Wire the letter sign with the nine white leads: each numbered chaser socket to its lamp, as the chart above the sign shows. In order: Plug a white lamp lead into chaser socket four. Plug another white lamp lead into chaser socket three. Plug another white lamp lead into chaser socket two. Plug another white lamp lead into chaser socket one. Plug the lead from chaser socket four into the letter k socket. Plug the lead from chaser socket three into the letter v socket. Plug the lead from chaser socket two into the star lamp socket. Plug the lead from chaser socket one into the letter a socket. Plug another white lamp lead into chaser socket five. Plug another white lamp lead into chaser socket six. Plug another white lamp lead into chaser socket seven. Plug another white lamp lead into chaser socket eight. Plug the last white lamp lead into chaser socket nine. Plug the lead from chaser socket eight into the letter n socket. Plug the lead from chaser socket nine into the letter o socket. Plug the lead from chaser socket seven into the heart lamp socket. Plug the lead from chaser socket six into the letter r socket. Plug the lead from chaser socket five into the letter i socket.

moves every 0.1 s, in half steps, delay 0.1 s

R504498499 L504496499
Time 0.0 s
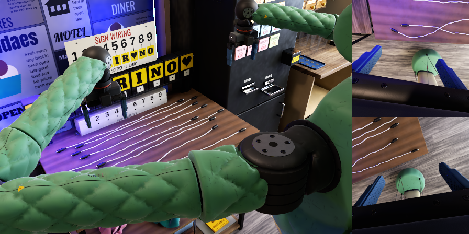C534 R565644564500600500590500544110e689614549 L439651468500600500590500544110e411612345

R517498495
R539498485
R564496475
R588496465
R604498461
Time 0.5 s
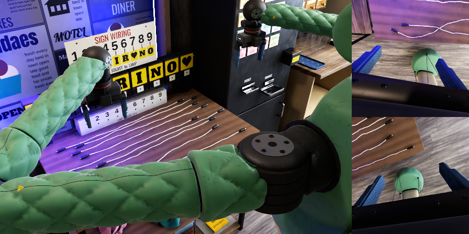C534 R575644560500600500590500544110e696614547 L439651468500600500590500544110e411612345

R606498460
R606498460
R603498460 L500498500
R601498461e592494448
R603498463
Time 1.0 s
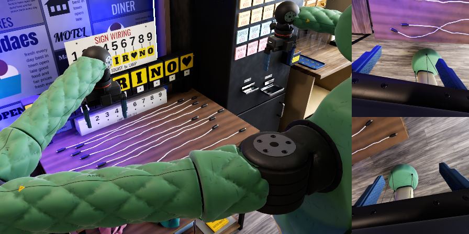C534 R603644549500600500590500544110e723615535 L439651468500600500590500544110e411612345

R607498461
R607498458
R601498461
R600498463
R583498468
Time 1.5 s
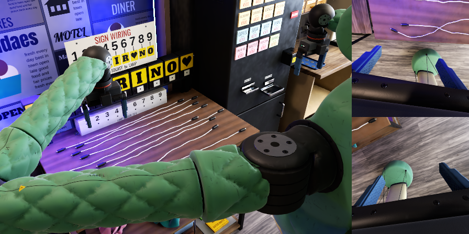C534 R630644539500600500590500544110e749612515 L439651468500600500590500544110e411612345

R564498475
R536498485
hold
R501498499
hold
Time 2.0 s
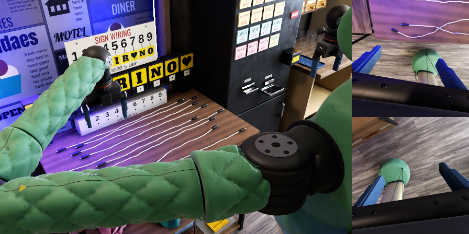C534 R642644534500600500590500544110e761611501 L439651468500600500590500544110e411613346

hold
hold
hold
R503496494
hold
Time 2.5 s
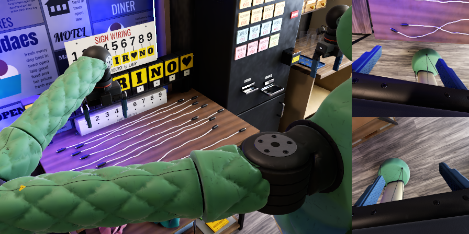C534 R642644534500600500590500544110e762611501 L439651468500600500590500544110e411612346

R503496497
R501496499
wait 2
B503496501
B510487504
B518477508
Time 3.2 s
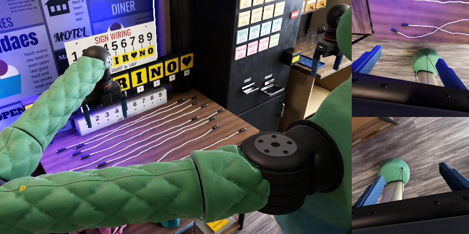C534 R642643535500600500590500544110e762611502 L439651468500600500590500544110e412613346

B525469511
B531462513
B536455515
B537454516
B537453516
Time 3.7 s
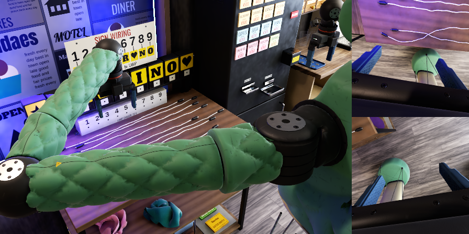C534 R645644561500600500588500548110e766611529 L446651485500600500587500548110e422613360

B534456514
B531460513
B525469511
B518478507
B509488504
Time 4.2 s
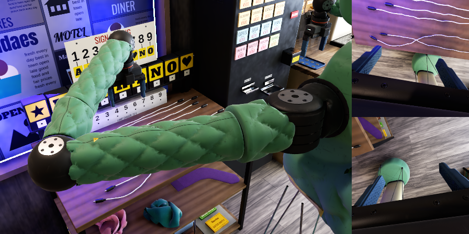C534 R648644586500600500585500552110e770611562 L452651500500600500585500553110e436612374

hold
hold
hold
hold
hold
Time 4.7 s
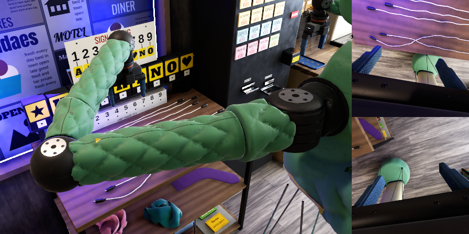C534 R647643587500600500585500553110e770611567 L452651500500600500585500553110e438612376

hold
hold
hold
hold
L499500499
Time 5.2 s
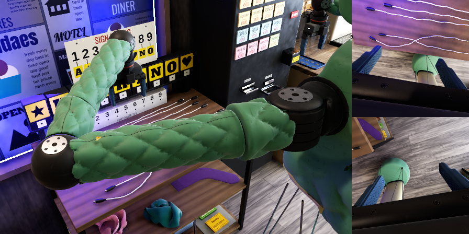C534 R648644587500600500585500553110e770611567 L452651501500600500585500553110e437612376

L491518511504496504500
L481538524508490509500
L468564539515486513500
L458584549522482517485
L452596554524478522500
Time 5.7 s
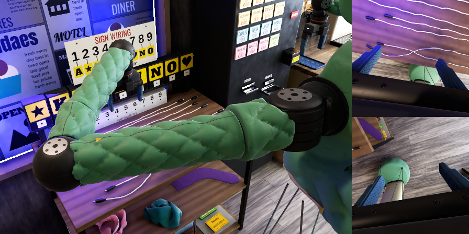C534 R647644587500600500585500553110e770611567 L447662507493599508580501560110e437615377

L448600555525476523460
L449594554525478520500e495530530
L455586551524480519486e495528535
L465566539518484516500
L478540524511490512500
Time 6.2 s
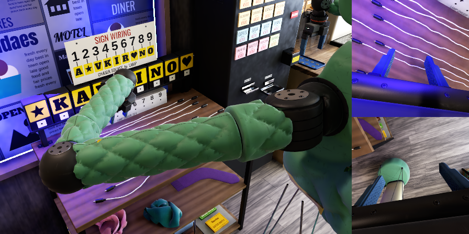C534 R647644587500600500585500553110e770611567 L434687522472593524566501575060e436623383

L490518510507496507500
L499504501
hold
hold
hold
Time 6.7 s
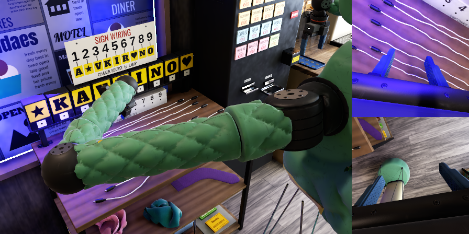C534 R647644587500600500585500553110e770611567 L432691525467591527564500577060e436625385

hold
L501496499
L501494499
hold
hold
hold
